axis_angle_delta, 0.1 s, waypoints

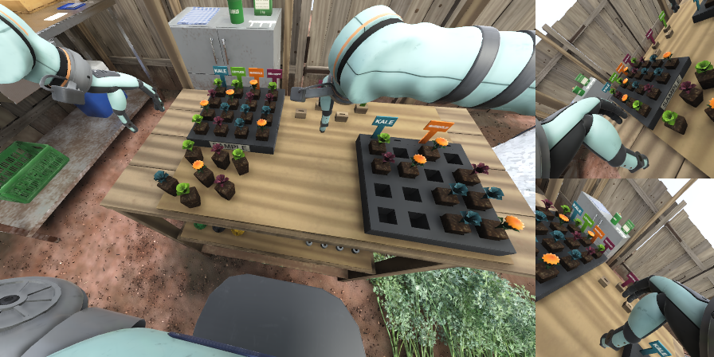R 531 -37 149, 11 1 -99, 99 3 11, 64, tips 13 1 105, 17 77 105, 3 78 106. L 453 349 164, 0 0 -100, -97 26 0, 63, tips 12 -2 104, 18 -78 106, 3 -77 105. Base. Head 10 46. Camera 178 20 417, 52 12 -85, 17 -98 -3

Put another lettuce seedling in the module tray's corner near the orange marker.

right position: 0.1 -0.2 0.0; rotation: 0.57 0.82 -0.04 0.4; gripper: 6.4; thumb: 0.0 0.1 -0.1; index: 0.0 -0.1 0.0; middle: 0.0 0.0 0.0
left position: 0.0 -0.2 0.0; rotation: -0.21 -0.10 -0.97 0.6; gripper: 6.3; thumb: 0.0 0.0 0.0; index: 0.0 0.0 0.0
base: -0.8 2.5 0.0
head: -0.1 -0.1
